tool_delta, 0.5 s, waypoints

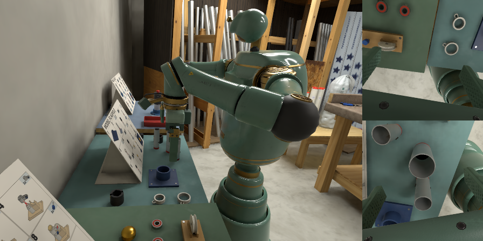R -22 378 1097, 1 100 0, 84 -1 55, 110. L -5 281 565, 1 100 0, -6 0 100, 110. Base. Camera 575, 2 33 94, 100 -7 0

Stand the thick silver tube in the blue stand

R500500537 L500500537500500500500 B500500500
